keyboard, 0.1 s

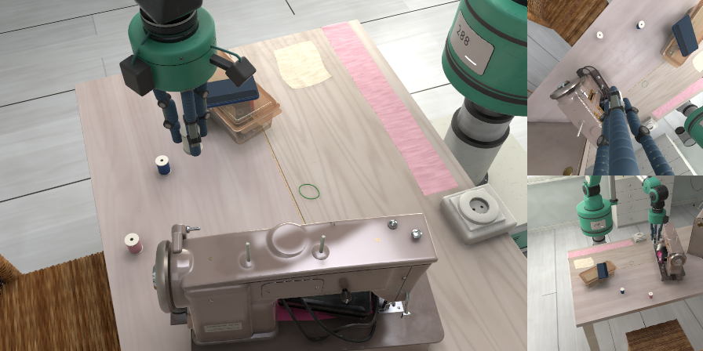R -112 581 495, -1 100 0, -32 0 95, 27. Camera 965, -1 81 59, 100 1 0

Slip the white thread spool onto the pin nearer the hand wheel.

> d9 r10 s19 x12
